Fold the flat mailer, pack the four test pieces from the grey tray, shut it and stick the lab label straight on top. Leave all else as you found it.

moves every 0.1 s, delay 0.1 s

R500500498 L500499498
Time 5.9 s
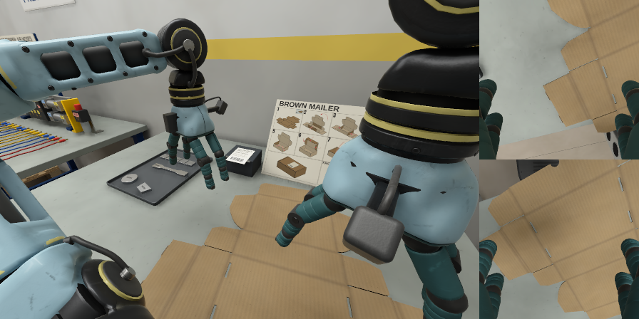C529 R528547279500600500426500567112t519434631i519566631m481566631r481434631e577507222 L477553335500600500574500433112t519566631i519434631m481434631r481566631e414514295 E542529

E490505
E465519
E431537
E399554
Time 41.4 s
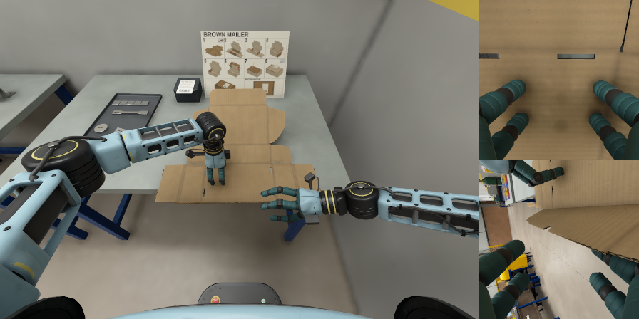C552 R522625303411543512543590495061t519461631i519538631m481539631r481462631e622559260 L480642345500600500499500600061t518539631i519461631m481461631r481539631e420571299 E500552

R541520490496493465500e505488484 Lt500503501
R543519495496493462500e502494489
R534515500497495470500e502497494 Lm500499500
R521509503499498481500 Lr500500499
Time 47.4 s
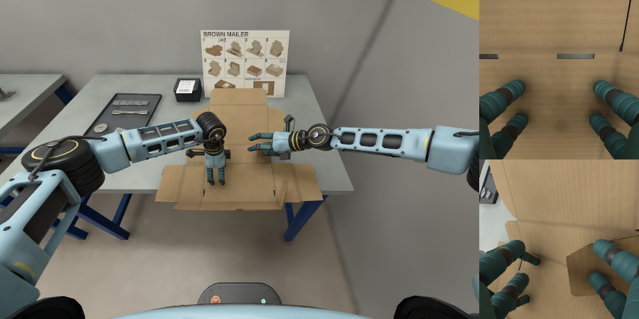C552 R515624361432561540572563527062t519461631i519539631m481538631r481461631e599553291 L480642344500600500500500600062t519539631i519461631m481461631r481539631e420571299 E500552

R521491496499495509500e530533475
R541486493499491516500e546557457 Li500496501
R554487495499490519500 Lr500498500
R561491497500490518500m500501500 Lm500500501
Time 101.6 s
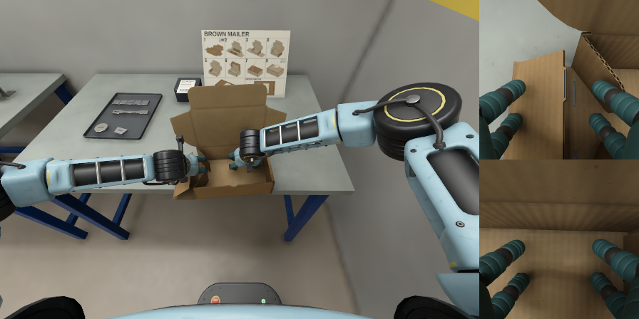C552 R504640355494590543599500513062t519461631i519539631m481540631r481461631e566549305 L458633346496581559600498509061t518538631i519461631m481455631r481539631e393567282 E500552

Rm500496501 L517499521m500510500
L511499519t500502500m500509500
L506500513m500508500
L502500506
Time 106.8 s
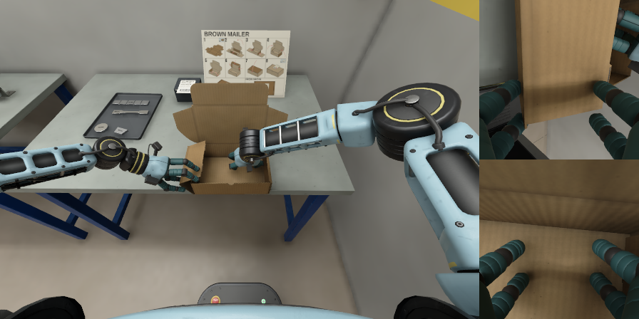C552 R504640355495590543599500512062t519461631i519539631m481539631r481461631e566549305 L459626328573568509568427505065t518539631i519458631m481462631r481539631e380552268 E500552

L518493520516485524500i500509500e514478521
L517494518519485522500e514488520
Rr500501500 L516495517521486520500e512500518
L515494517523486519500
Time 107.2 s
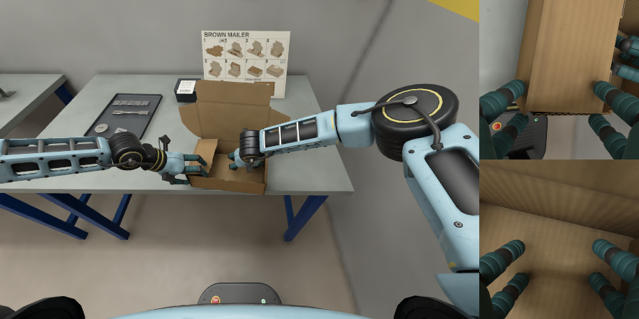C552 R504640355494590543599500512062t519461631i519539631m481538631r481461631e566549305 L464626334546583532586450507062t518539631i519461631m481461631r481538631e384546274 E500552

Rm500498501 L513495520525486517500
Rm500498501 L511496522526487516500i500508499r500505501
L509504521522490515500r500507501
Rr500498501 L506514516516493516500i500510499r500509501
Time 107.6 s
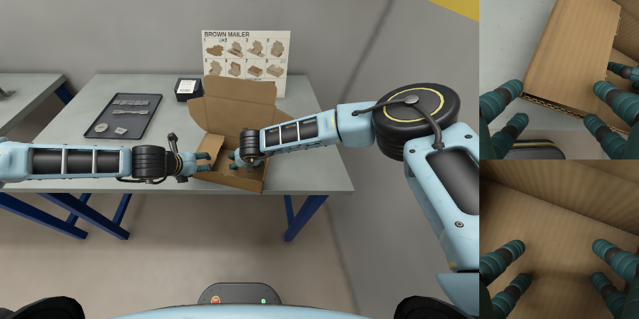C552 R505640355495590543599500513062t519461631i519539631m481540631r481464631e566549305 L466625339527580553593464508064t518539631i519459631m481461631r481533630e389549280 E500552

Rr500496501 L501523510508495519500i500510499r500510501
Rm500493500r500495501 L496529506503497522500r500511501e532507528
Rm500493500 L495530506500498519500i500501500r500512503
R501503505r500494501 L501503505499500500500i500498500
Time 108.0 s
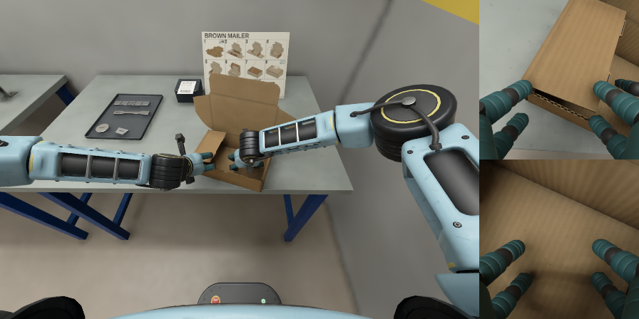C552 R505641356495590543599499513062t519461631i519539631m481541632r481464631e565550307 L466626344511574566597478508056t518539631i519467630m481461631r481538628e395551289 E500552

Rr500494501 L502503504499500497500i500494500r500504505
R501503505m500494500r500493501 L503503504i500494501r500503506
Li500495501r500503504
Rr500494500 Lr500499503
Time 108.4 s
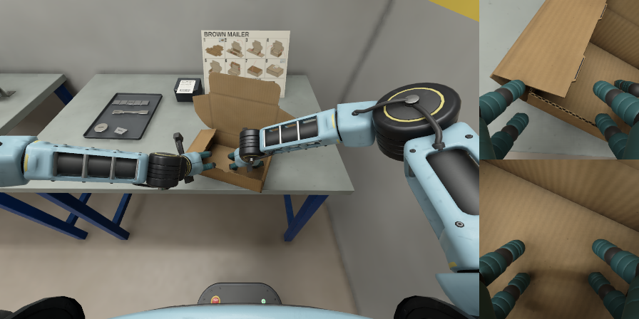C552 R505640355495590542599500513062t519461631i519539631m481537631r481461631e566549305 L466625344512575565597476509063t518539631i519460631m481461631r481546632e394551286 E500552

Rm500498500 Lr500496501
L500499499i500503500r500495500
Rm500501500r500497500 L497487494r500495499
R500502500 L494472487500501501500i500504500r500494499
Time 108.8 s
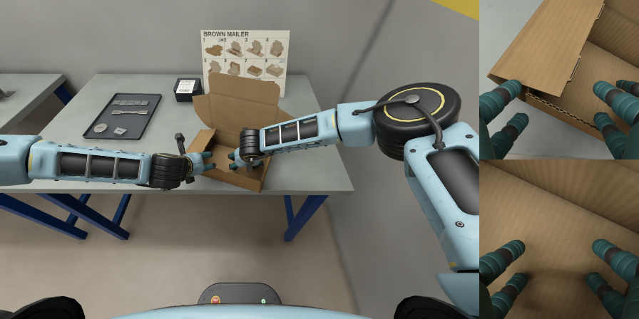C552 R504640355495590542599500513062t519461631i519539631m481535631r481460631e565549304 L466625343511575566597478509065t518539631i519458631m481461631r481544633e395551286 E500552

R501488500m500502500r500498500 L485460481r500494499
R501469501m500502500 L475457479r500497499
R501451502m500503500r500501500 L465461478498501497500r500499499
R502441501r500502500 L458467478496503493500
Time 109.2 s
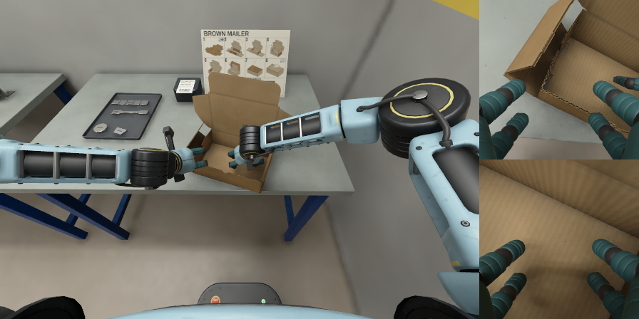C552 R504635355495590543599500513062t519461631i519539631m481537631r481458631e566547303 L461614338511575566597479508062t518539631i519461631m481461631r481538632e389546279 E500552

R504441495500502500500 L456477479492506485500r500501499
R507443488500504500500r500502500 L456487482489510478500
R510452475500508500500e515467489 L459495486487512471500
R514462464500511500500 L461499489487513467500i500499500
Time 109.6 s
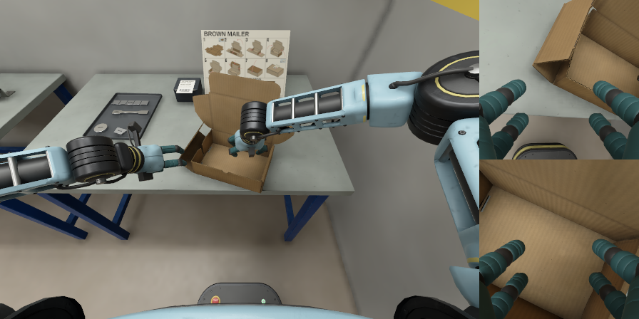C552 R506617353495590543599500510062t519461631i519539631m481539631r481460631e571537302 L447608331527578557594465504061t518539631i519461631m481461631r481539631e376548256 E500552

R513475466500511499500 L463500491487513466500
R509487477 L464500492488512466500
L472499495491509473500
L483498499
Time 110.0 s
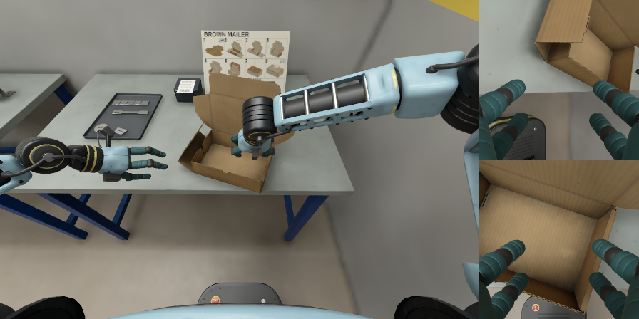C552 R509610345500590544600500501062t519461631i519539631m481539631r481461631e576529299 L438609328556572541579439500062t518539631i519461631m481461631r481539631e372555239 E500552

R502500498
L499498500500501497500
hold
L501499498
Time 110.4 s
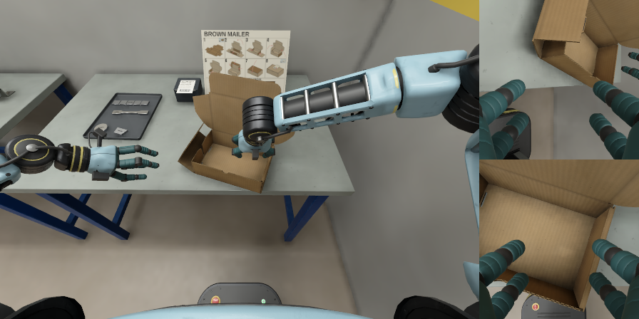C552 R509609344501590543600499500062t519461631i519539631m481539631r481461631e576529298 L434608328568564535569427499062t518539631i519461631m481461631r481539631e373555237 E500552

hold
hold
hold
hold
R503499498 L501499498
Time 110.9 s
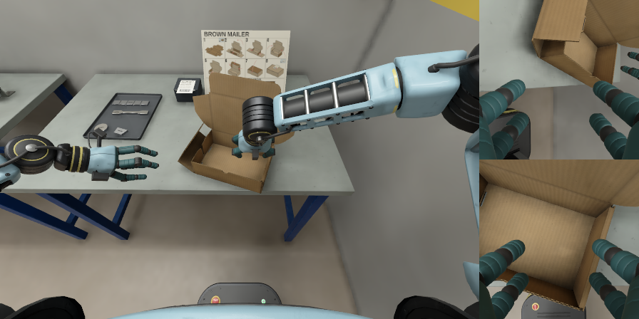C552 R509609344501590543600499500062t519461631i519539631m481539631r481461631e576529298 L434608328568564535569427499062t518539631i519461631m481461631r481539631e373555237 E500552

hold
hold
hold
hold
B501501499
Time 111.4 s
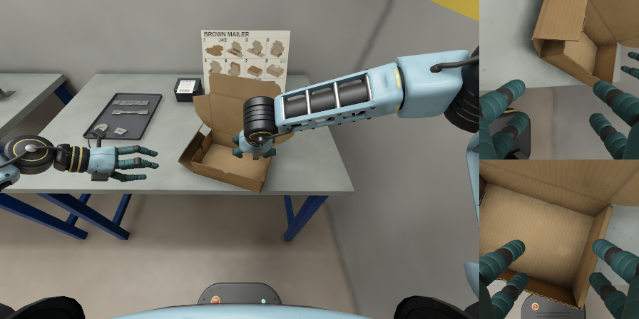C552 R510609344501590543600499500062t519461631i519539631m481539631r481461631e576528298 L433608327568564535569427499062t518539631i519461631m481461631r481539631e372555237 E500552

B503508492
B508520479
B513533466
B518543456
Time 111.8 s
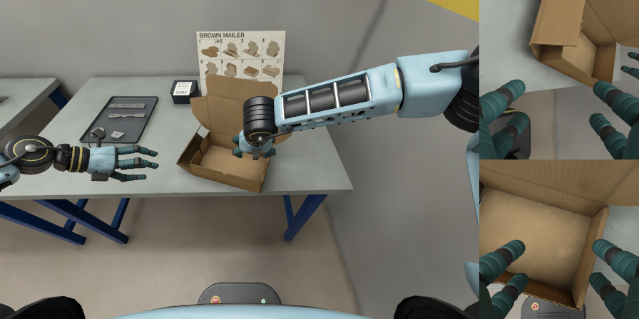C552 R509609344500590544600500500062t519461631i519539631m481539631r481461631e575529299 L433608328568564535569428499062t518539631i519461631m481461631r481539631e372555236 E500552

B522550448
B524554444
B524555443
B523552446
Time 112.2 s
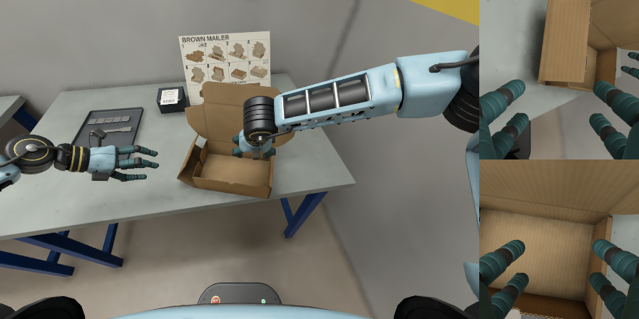C552 R510609344501590543600499500062t519461631i519539631m481539631r481461631e578529299 L434608328568564535568427499062t518539631i519461631m481461631r481539631e376555234 E500552

R503499498500500501500 B520546451
B516537461
B511526473
R503499497 B505513486
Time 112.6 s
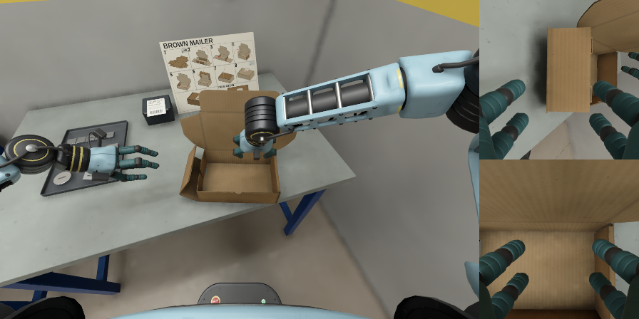C552 R511609343501590543600499500062t519461631i519539631m481539631r481461631e579528297 L434608327569564535568427499062t518539631i519461631m481461631r481539631e375555235 E500552

hold
hold
hold
hold
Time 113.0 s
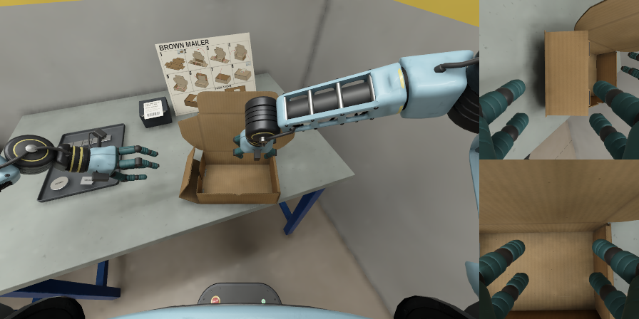C552 R510609344500590543600500500062t519461631i519539631m481539631r481461631e577528298 L434608327568564535569427499062t518539631i519461631m481461631r481539631e372555237 E500552

hold
hold
hold
hold
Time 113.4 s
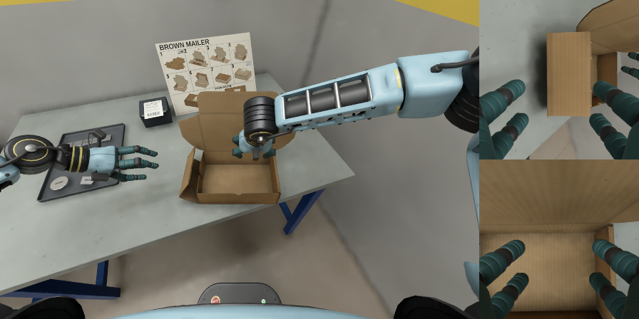C552 R510609343500590543600500500062t519461631i519539631m481539631r481461631e577529298 L434608327568564535569427499062t518539631i519461631m481461631r481539631e373555237 E500552

hold
hold
hold
Le499496502
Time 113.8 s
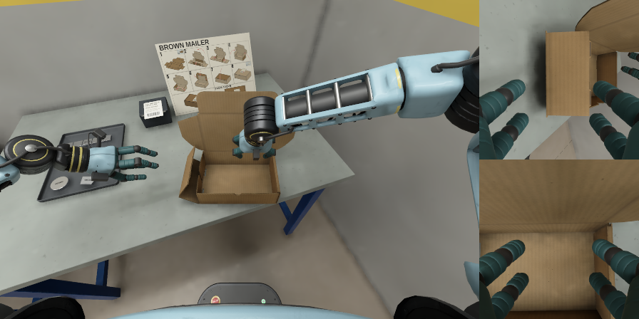C552 R510609344500590543600500500062t519461631i519539631m481539631r481461631e576529298 L433608327568564535569427499062t518539631i519461631m481461631r481539631e372555237 E500552

hold
Le499496502
Le499498502
Le499499502
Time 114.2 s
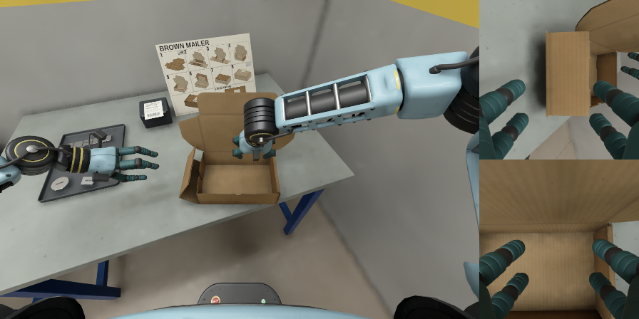C552 R510610344500590543600500500062t519461631i519539631m481539631r481461631e576529298 L433609327568564535569427499062t518539631i519461631m481461631r481539631e372555237 E500552

Le499499502
Le499498502
R501505499 L503503500500500499500e500499505
R500522500501499500500 L510513505499500494500e501500516
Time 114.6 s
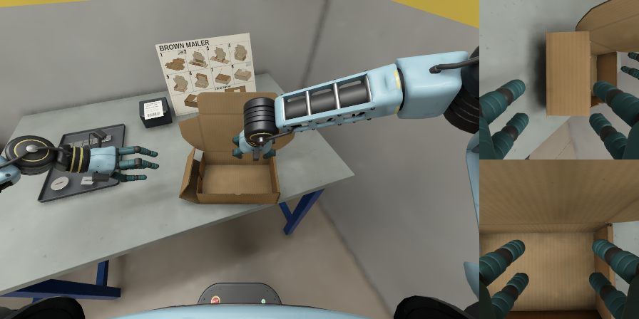C552 R510610344500590543600500500062t519461631i519539631m481539631r481461631e576529298 L433609327568564535569427499062t518539631i519461631m481461631r481539631e373555237 E500552

R500540501 L517523511499501488500e503503528
R500553502 L522531515499501484500
R501559502500499501500e492523509 L524535517499500482500e507530532
R501558500e488533510 L525536517499500482500
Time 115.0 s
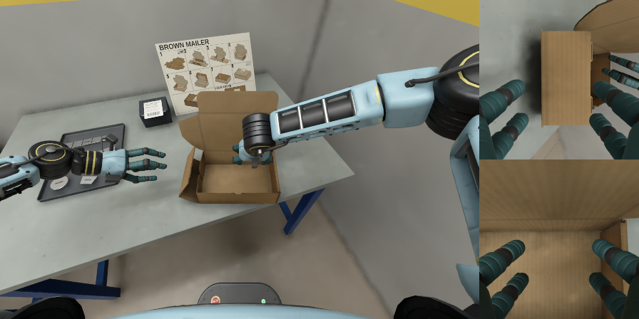C552 R509621344500590544600499500062t519461631i519539631m481539631r481461631e574533300 L439615331576555533559419499062t518539631i519461631m481461631r481539631e373554244 E500552

R501554498 L527537515498500482500
R501546497 L532538513498499483500
R501536498 L533534510499498486500
R501522499 L529523506
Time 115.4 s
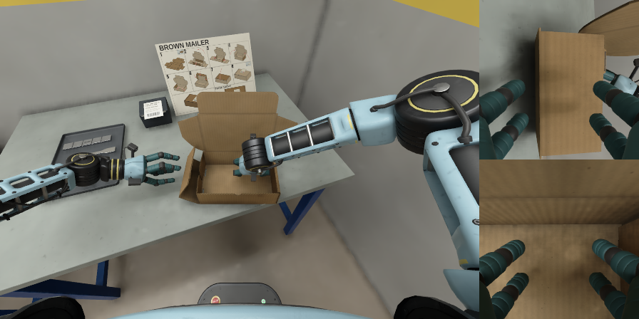C552 R509638344499590543600500501062t519461631i519539631m481539631r481461631e571544303 L447625336585543531545411500062t518539631i519461631m481461631r481539631e376565254 E500552

R501511498 L526513502
L523500500501497503500
R502507498500500500500 L521491499502495508500
L519487499503494515500
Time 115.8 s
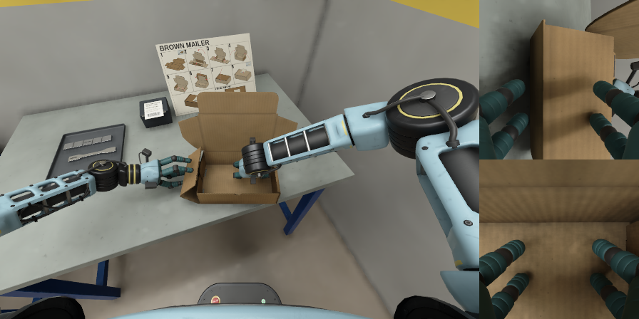C552 R509641345499590544600500501062t519461631i519539631m481539631r481461631e570547304 L454630337586539532541409500062t518539631i519461631m481461631r481539631e379572258 E500552

L519487498504493520500
L519489498504493522500
Rm500499501 L519490498505494523500
L519491498505495523500
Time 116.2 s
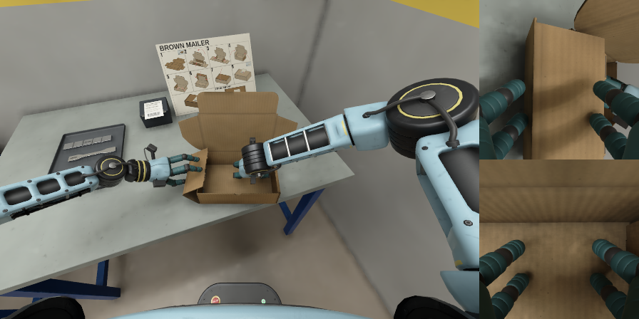C552 R509641345499590544600500501062t519461631i519539631m481539630r481461631e570547304 L461627337573556540560420501062t518539631i519461631m481461631r481539631e378565259 E500552

L520492499505495524500e508484523
Rm500499502 L520493500506494524500e511494524
Rr500500501 L520495502507494525500m500502500e516500529
L520496503509494526500m500503500e519504532
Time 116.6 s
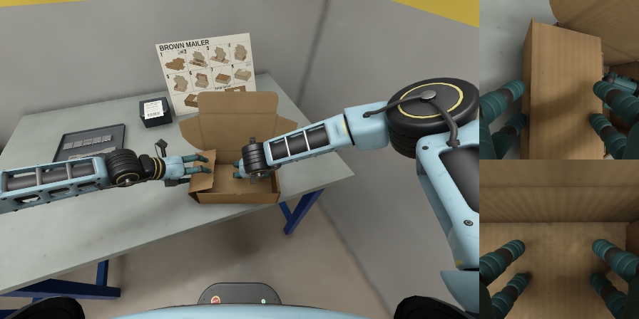C552 R509641345500590544600500501062t519461631i519539631m481539631r481461631e570546304 L466625336555570546579438500062t518539631i519461631m481459631r481539631e380559265 E500552

L520496503509494526500e524506536
L517498505511493524500m500504500e524508534
L513501507513493521500e526511531
L508508508512495518500m500505500e524511526
